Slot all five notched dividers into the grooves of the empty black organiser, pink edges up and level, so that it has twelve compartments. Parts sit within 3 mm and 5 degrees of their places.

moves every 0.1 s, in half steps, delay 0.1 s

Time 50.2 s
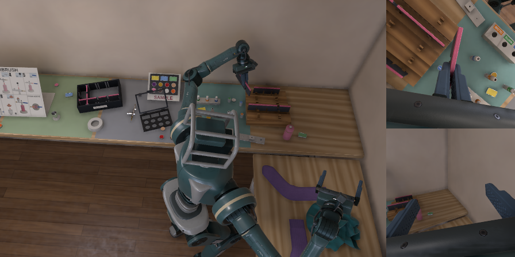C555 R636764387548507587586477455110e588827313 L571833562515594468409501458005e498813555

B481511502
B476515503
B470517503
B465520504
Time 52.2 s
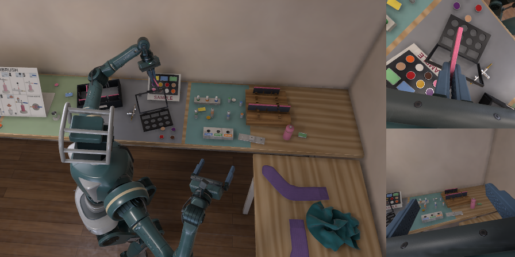C555 R518764401540507591590477462110e474827323 L437833569518593469413501450005e362813555

B443532507
B447531506
B450529506
B454527506
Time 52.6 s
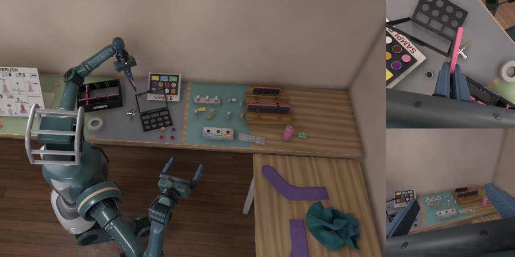C555 R490764402538507592590477464110e449827323 L407833569519593470414501449005e333813554

B458525506
B463522505
B467519504
B472516503
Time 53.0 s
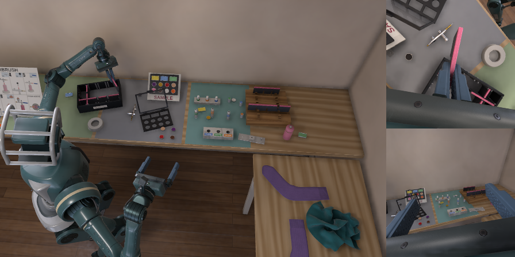C555 R470763403537507593591477466110e432827324 L384833569520593470415501447005e311813552

B477513502
B483510502
B489506502
B495503501
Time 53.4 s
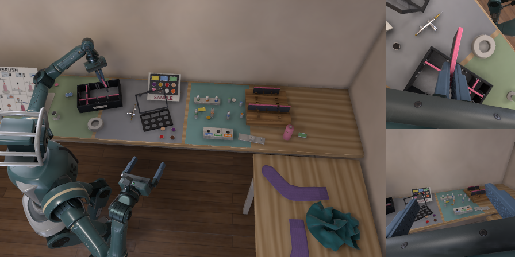C555 R460763403536507593591477466110e423827324 L372833568520593470415501447005e301813552

hold
hold
hold
hold
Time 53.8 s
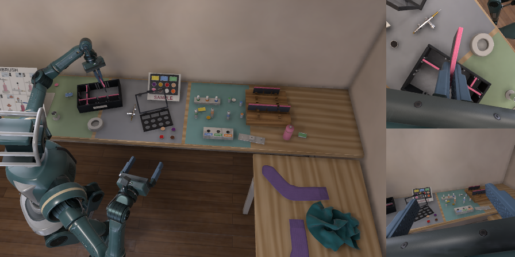C555 R460764404536507593591477466110e423827324 L372833569520593470415501447005e301813552

L489506506500506500500
L477516514500514500500
L460530522500522500500
L449542528500530500500
